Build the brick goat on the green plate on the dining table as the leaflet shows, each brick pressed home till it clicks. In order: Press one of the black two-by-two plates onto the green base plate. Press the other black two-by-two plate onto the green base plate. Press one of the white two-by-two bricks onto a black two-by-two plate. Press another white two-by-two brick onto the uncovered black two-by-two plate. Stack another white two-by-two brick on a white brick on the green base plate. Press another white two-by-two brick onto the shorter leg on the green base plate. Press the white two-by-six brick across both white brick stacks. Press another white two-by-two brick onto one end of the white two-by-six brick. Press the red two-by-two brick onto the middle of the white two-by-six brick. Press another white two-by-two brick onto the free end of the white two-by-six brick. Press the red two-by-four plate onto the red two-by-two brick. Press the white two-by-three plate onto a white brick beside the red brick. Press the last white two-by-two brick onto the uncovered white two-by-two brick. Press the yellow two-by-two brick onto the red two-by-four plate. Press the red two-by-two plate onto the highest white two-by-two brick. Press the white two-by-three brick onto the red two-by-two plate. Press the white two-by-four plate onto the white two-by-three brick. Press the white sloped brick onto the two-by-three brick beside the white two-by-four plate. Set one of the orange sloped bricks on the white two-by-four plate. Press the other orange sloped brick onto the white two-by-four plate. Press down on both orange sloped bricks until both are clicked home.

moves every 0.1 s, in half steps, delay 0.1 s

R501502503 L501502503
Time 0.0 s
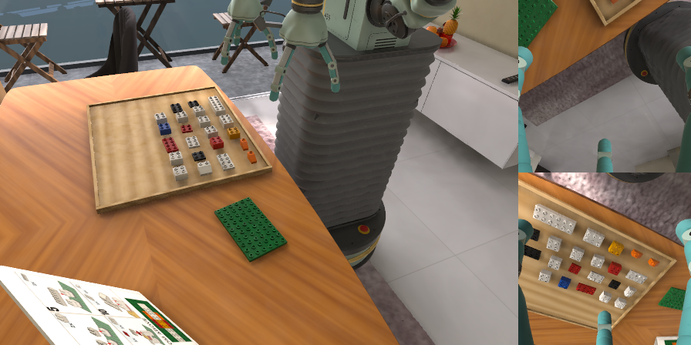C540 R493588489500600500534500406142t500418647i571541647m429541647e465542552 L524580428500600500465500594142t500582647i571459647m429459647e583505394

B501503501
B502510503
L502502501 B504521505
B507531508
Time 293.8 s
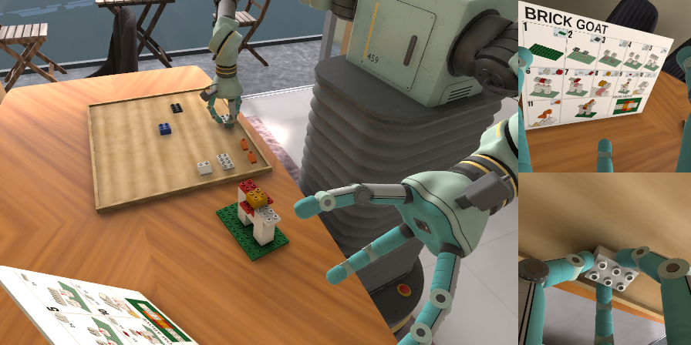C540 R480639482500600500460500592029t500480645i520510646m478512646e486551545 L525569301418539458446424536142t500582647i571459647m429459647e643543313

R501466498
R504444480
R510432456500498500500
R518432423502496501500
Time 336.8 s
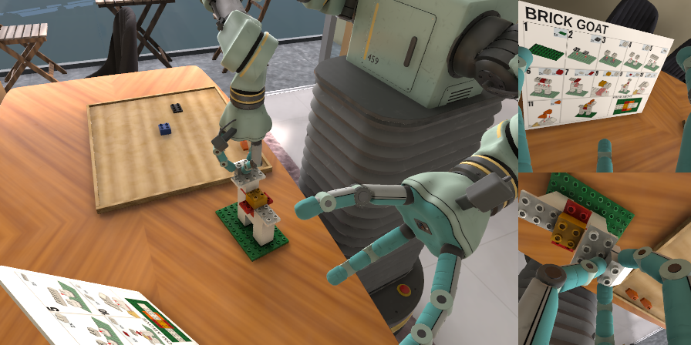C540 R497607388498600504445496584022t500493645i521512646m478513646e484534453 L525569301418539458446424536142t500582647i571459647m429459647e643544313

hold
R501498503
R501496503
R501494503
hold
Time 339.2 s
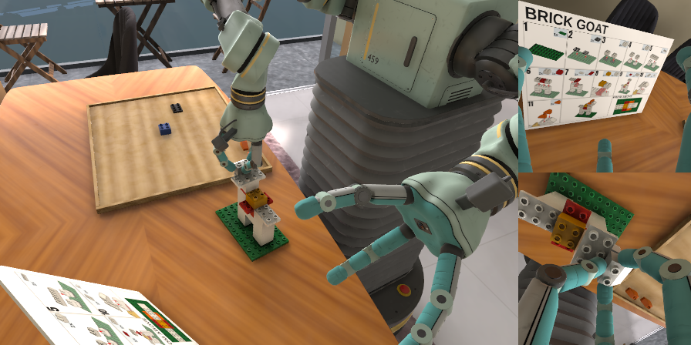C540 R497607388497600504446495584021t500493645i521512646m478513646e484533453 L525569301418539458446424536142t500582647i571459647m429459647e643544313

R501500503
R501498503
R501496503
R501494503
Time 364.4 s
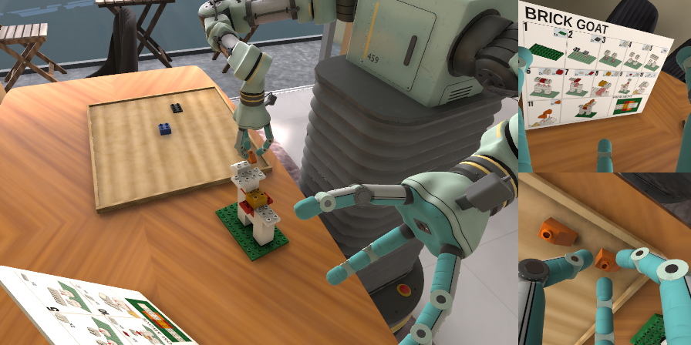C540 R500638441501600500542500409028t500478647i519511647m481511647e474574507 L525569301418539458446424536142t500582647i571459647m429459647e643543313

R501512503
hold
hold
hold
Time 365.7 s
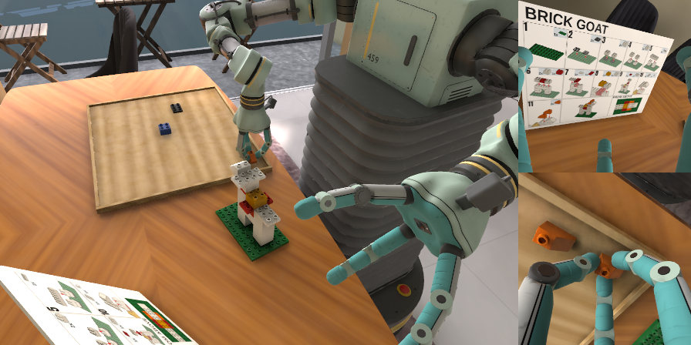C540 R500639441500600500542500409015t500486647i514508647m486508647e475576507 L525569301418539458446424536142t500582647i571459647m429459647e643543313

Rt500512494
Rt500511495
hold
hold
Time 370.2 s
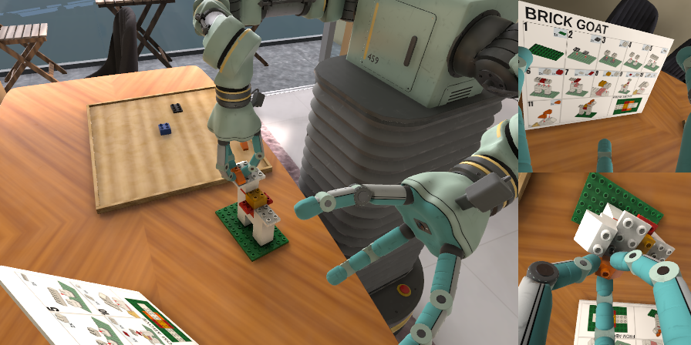C540 R493606383502600495553495415012t500487646i514507646m488507647e480552455 L525569301418539458446424536142t500582647i571459647m429459647e643543313

R501514503
R501516503
R501516503
hold
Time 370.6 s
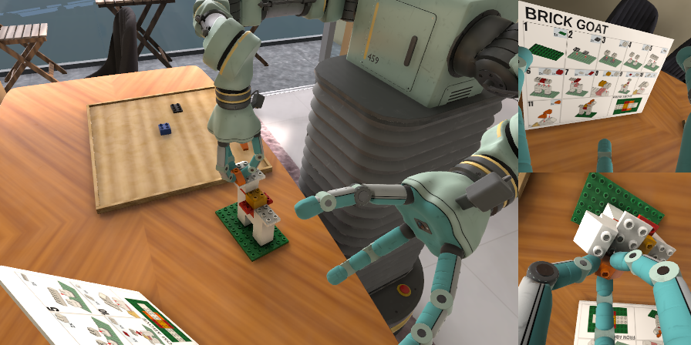C540 R493607383502600495553494415012t500487646i514507646m488507647e480552455 L525569301418539458446424536142t500582647i571459647m429459647e643543313

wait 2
R501510503
R501508503
R501504503
R501502503
Rt500509496i481494490
hold
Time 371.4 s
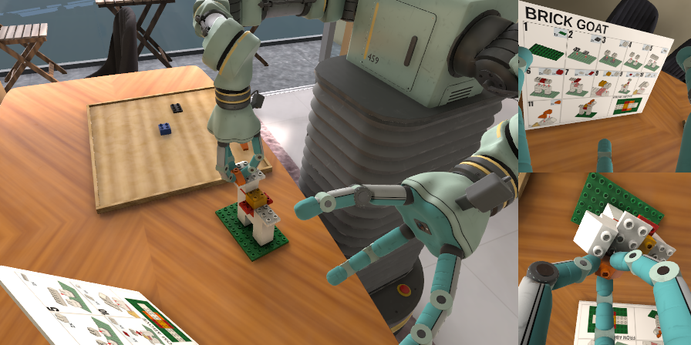C540 R493607383503600495553495415012t500487646i514507646m488507646e480552455 L525569301418539458446424536142t500582647i571459647m429459647e643543313

hold
Rt500505498i490497496m510496495
Rt500500499i500499500m501500500
Rt500498500i501501500m499501500
Rt500497500i502501500m498501500
Rt500497500i502502500m498502500
hold
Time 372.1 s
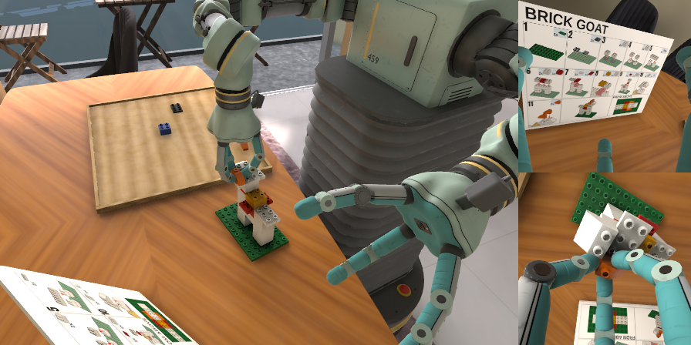C540 R493606383503600495553495415017t500484646i516508646m486508647e480552455 L525569301418539458446424536142t500582647i571459647m429459647e643543313

Rt500499500i502502500m499501500
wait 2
Rm499500500
Rt500499500
hold
R501490503
R501474503i500500501
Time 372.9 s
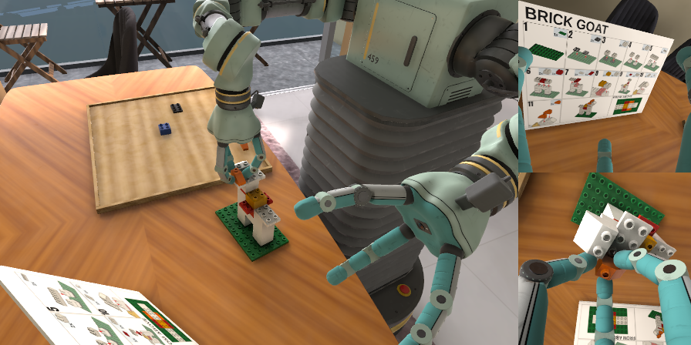C540 R493607383503600495553495415021t500482646i517510646m484509647e480552455 L525569301418539458446424536142t500582647i571459647m429459647e643543313

R502454516
R503440538500502500500i499500500
R502444571t500499501
R501462605502506501500
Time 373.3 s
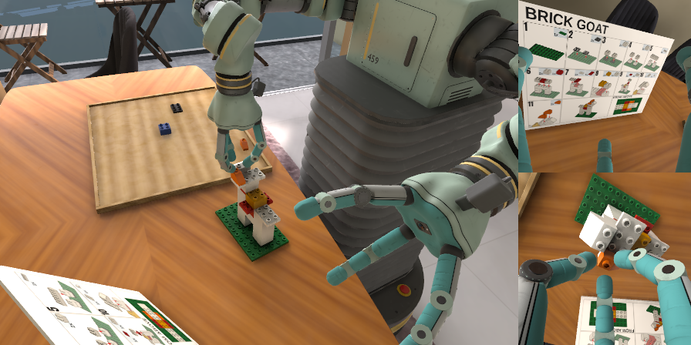C540 R493600385502600495553495415022t500482646i517510647m484509647e480548457 L525569301418539459446424536142t500582647i571459647m429459647e643543313

R501486629502508501500
R503508640502510501500
R505528641504510502500
R504546637504512500500
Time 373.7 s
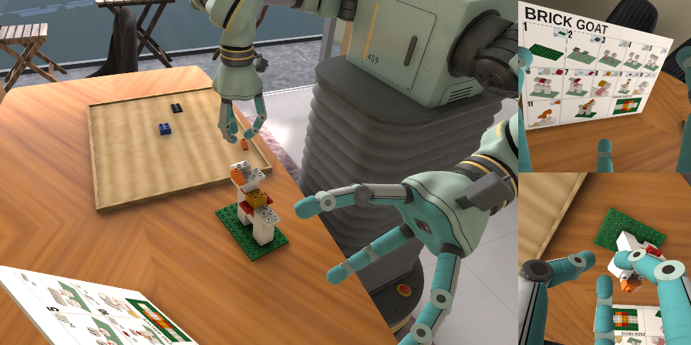C540 R493597405501600496549495413022t500481647i517510646m484509647e474546473 L525569301418539459446424536142t500582647i571459647m429459647e643543313

R504562632504512500500
R504572628504512500500
R505578626504512500500
R503578625504512502500
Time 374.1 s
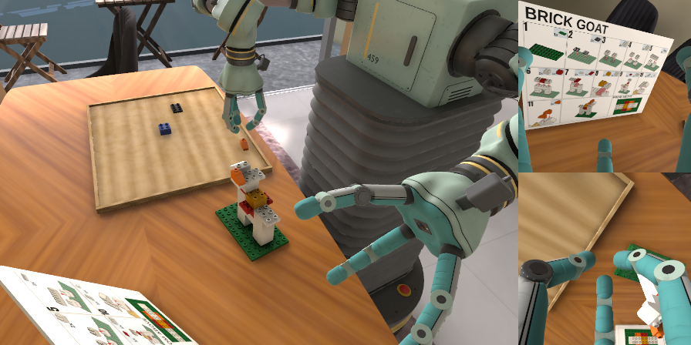C540 R493606426501600497543497410022t500481647i517510646m484509647e471553492 L525569301418539459446424536142t500582647i571459647m429459647e643544314

R504578623502512501500
R504576617502510501500
R503572604503508499500
R504566587
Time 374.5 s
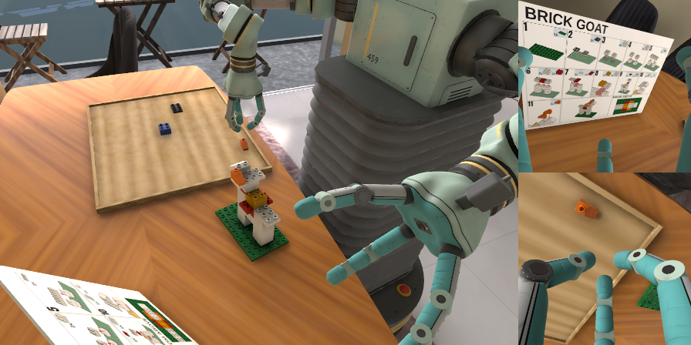C540 R494619445500600499538499407022t500481647i517510646m484509647e473561511 L525569301418539459446424536142t500582647i571459647m429459647e643544314

R503556564502504501500
R503548545
R502536527
hold
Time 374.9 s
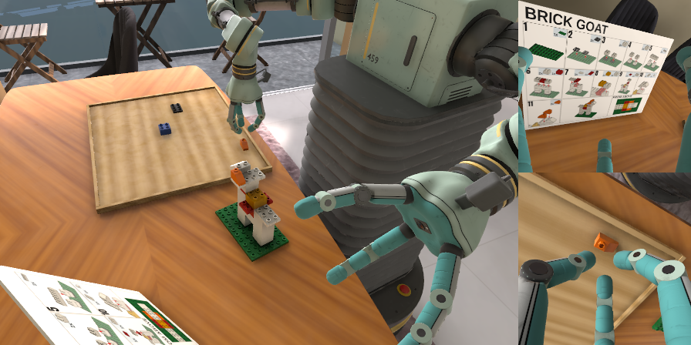C540 R494627455500600500536499407022t500481647i517510646m484509647e476566523 L525569301418539458446424536142t500582647i571459647m429459647e643544313

hold
hold
hold
R502510501t500497500i503501500m497502500
R502518501501500498500
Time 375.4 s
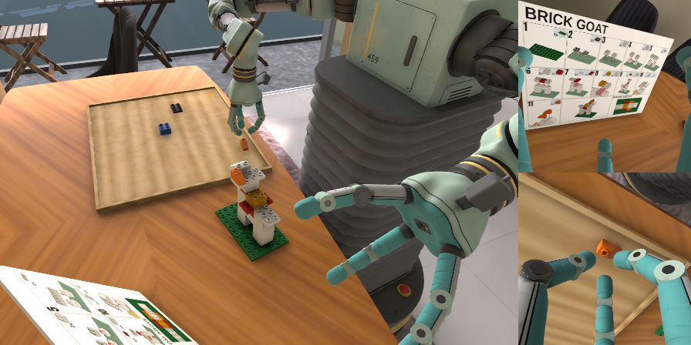C540 R494629456500600500536500407022t500481647i517510646m484509647e477567524 L525569301418539458446424536142t500582647i571459647m429459647e643543313

R500530500i502501500
R499536502
R499540502
R501542503
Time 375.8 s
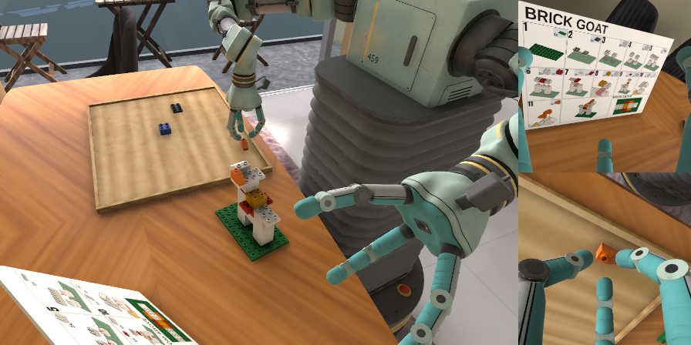C540 R494633456501600500536500407028t500478647i519511646m481511647e477569524 L525569301418539458446424536142t500582647i571459647m429459647e643543313

R502536501
R501530503
R502520501
hold
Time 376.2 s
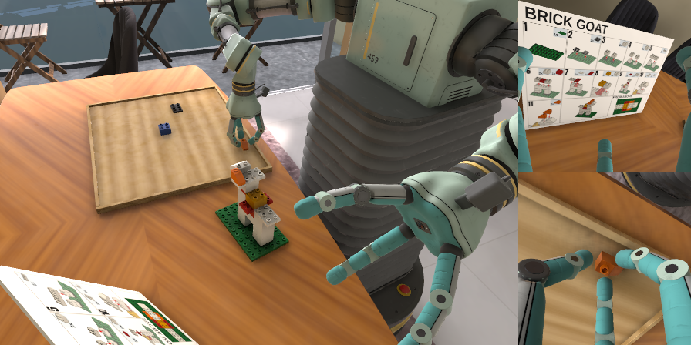C540 R494639456501600500536500407028t500478647i519511646m481511647e478573524 L525569301418539458446424536142t500582647i571459647m429459647e643543313

hold
R501502503
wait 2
Rt500505500i496498500m505497500
hold
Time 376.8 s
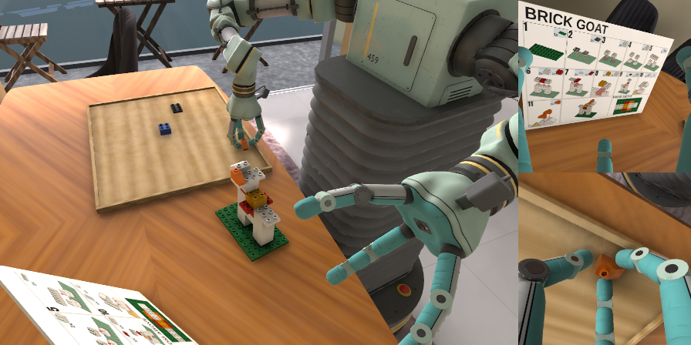C540 R494639456501600500536500407028t500478647i519511646m481511647e478573524 L525569301418539458446424536142t500582647i571459647m429459647e643543313

Rt500505500i496498500m505497500
Rt500506500i496498500m506497499
Rt500505500i496498500m506497499
Rt500505500i499500500m501499499
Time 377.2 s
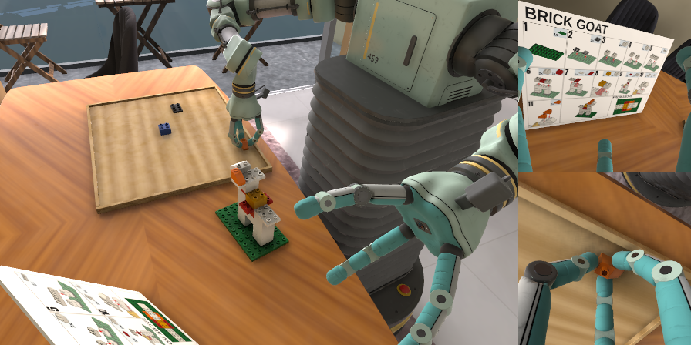C540 R494639456501600500536500407018t500484647i515509647m486508647e478573524 L525569301418539458446424536142t500582647i571459647m429459647e643543313

Rt500503498i495497497m505497497
Rt500508495i489494493m512493493
Rt500512493i483490490m518490490
Rm518491490
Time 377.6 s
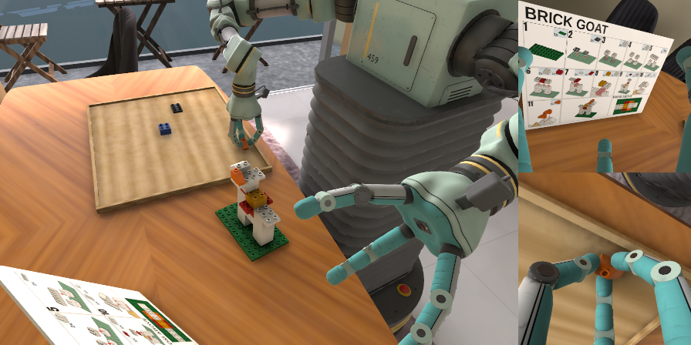C540 R494639456501600500536500407013t500487646i514508646m487507646e478573524 L525569301418539458446424536142t500582647i571459647m429459647e643543313

hold
hold
R502484501
R501466498
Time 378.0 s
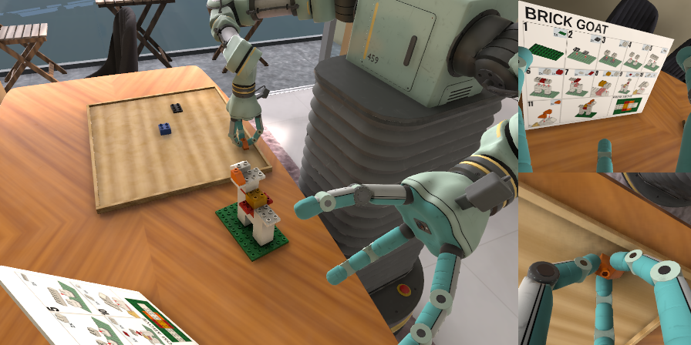C540 R494639456501600500536500407012t500487646i514507646m488507646e478573524 L525569301418539458446424536142t500582647i571459647m429459647e643543313

R502440486499498502500
R504422469500496500500
R508412440500494500500
R511410418500492500500
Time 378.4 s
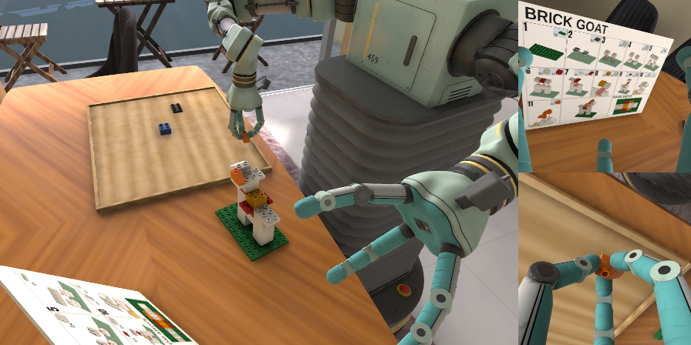C540 R494630453500600500537500407012t500487646i514507646m488507646e476569522 L525569301418539458446424536142t500582647i571459647m429459647e643543313

R513412399500490500500
R514414391500488500500
R516414387500486500500i483493491m517493491
R517414385500486500500
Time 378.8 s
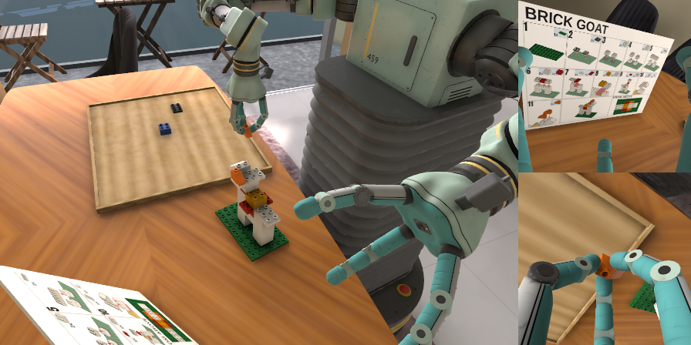C540 R496615437500600500542500409012t500487646i514507646m488507646e472562505 L525569301418539458446424536142t500582647i571459647m429459647e643543313

R517414385498484499500
R517418385498484499500
R518432382498484499500
R519450375497486501500
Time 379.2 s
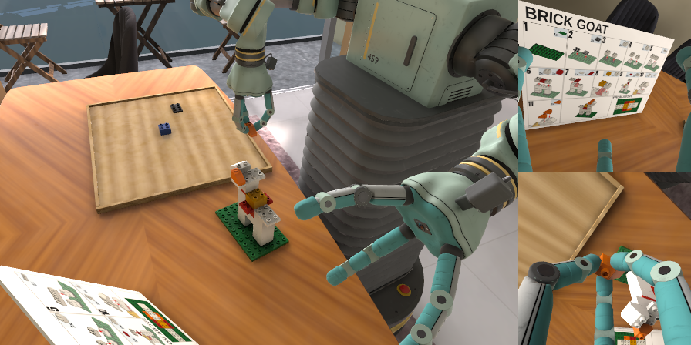C540 R498602418501600500549500413012t500487646i514508646m488507646e471552485 L525569301418539458446424536142t500582647i571459647m429459647e643543313

R519470375497488501500
R516488381497490501500
R515506400
R512520420
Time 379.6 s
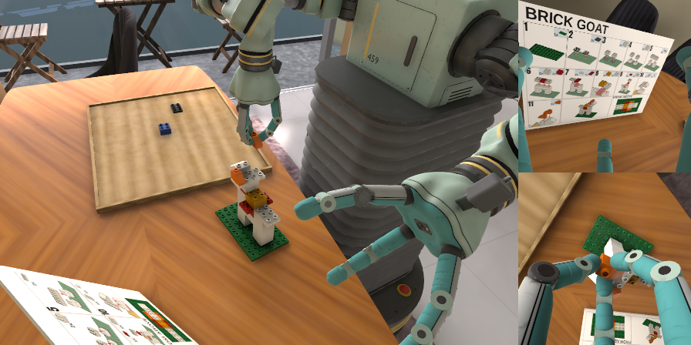C540 R501597398501600500555499417012t500487646i514508646m488507646e476546466 L525569301418539458446424536142t500582647i571459647m429459647e643543313

R508528451500498500500
R505530474
hold
R501512498497500501500
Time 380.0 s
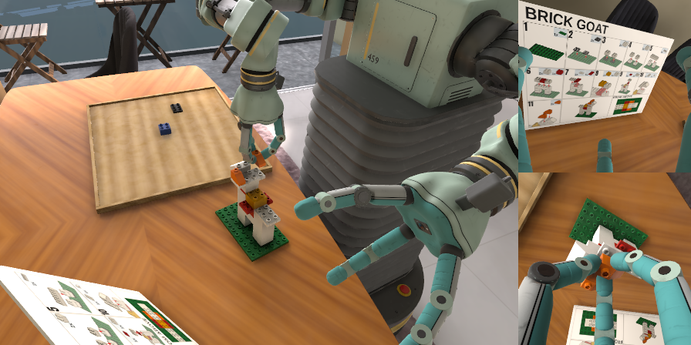C540 R502600389501600500556500417012t500487646i514508646m488507646e480548456 L525569301418539458446424536142t500582647i571459647m429459647e643543313

hold
hold
hold
R503504503
R505508504497500501500
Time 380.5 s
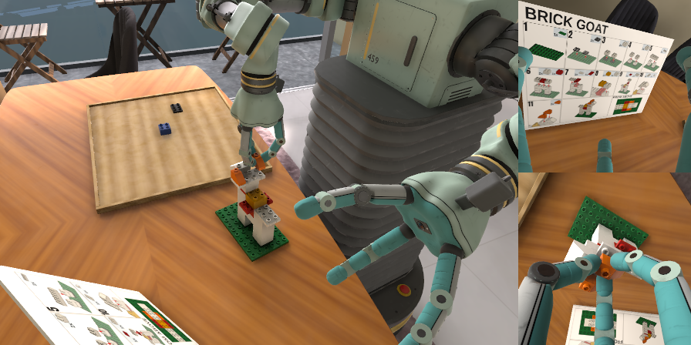C540 R502601389501600499556499417012t500487646i514508646m488507646e480549456 L525569301418539458446424536142t500582647i571459647m429459647e643543313

R505514504i483493491m518493490
R504518506
R502520505
R501520503
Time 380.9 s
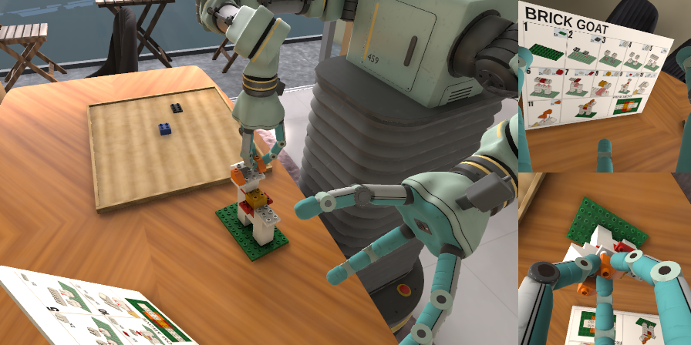C540 R503603389500600498556498417012t500487646i514508646m488507646e479550457 L525569301418539458446424536142t500582647i571459647m429459647e643543313

R501516503
R501512503
R498508504
R498506506
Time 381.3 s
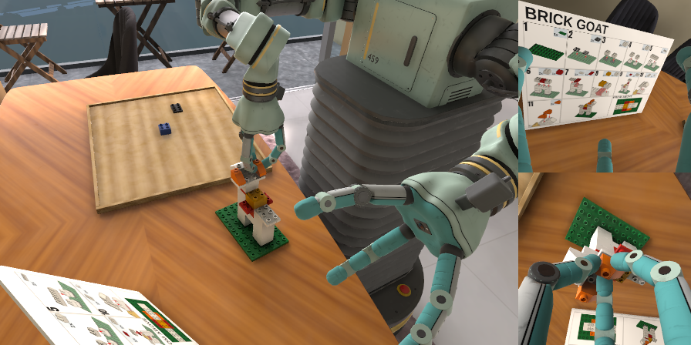C540 R503605389500600498556498417012t500488646i514508646m488507646e479552457 L525569301418539458446424536142t500582647i571459647m429459647e643543313

R499506506
R502506505
R503506503
R501508503
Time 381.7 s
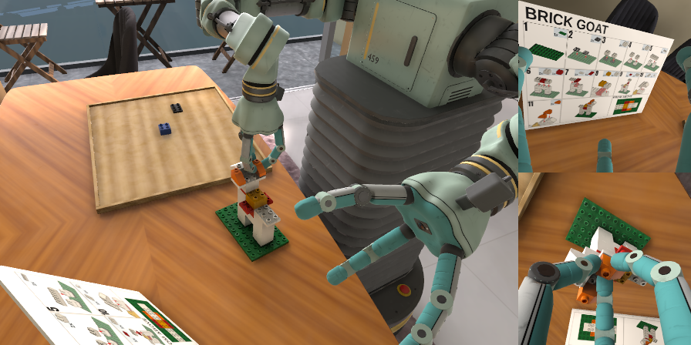C540 R503606389500600498556498417012t500488646i514508646m488507646e479552457 L525569301418539458446424536142t500582647i571459647m429459647e643543313

R501512503
R501518503
R501518503
R501516503i483493491m518494490
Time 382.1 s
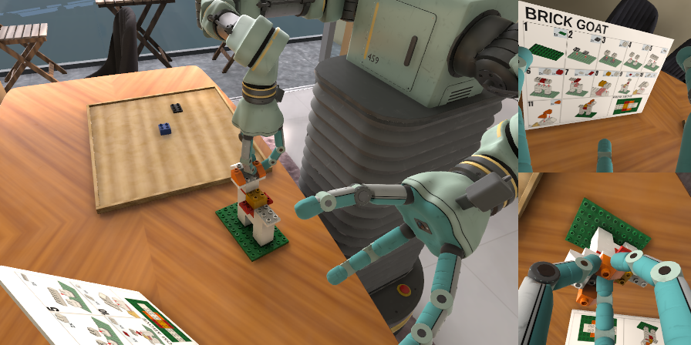C540 R503607389500600498556498417012t500488646i514508646m488507646e479553457 L525569301418539458446424536142t500582647i571459647m429459647e643543313

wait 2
R501512503
R501508503
R501506503
R501504503
R501502503
hold
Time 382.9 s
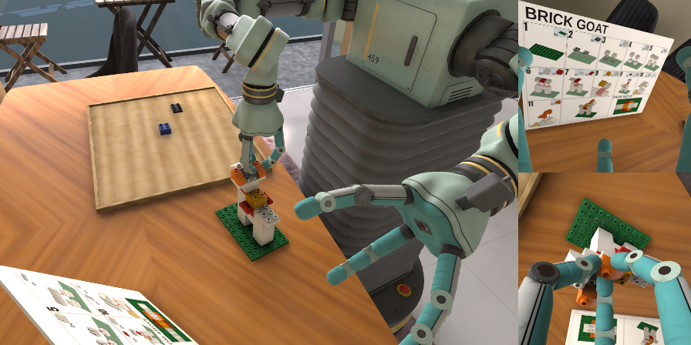C540 R503607389500600498556498417012t500488646i514508646m488507646e479553457 L525569301418539458446424536142t500582647i571459647m429459647e643543313

hold
Rt500507497i487495494m514496494
Rt500502499i495498498m505498498
R501504503t500499500i501500500m499500500
Rt500498500i502501500m498501500
Rt500497500i502502500m498502500
hold
Ri501501500m498502500
hold
Rt500499500i499499500
Rm498502501
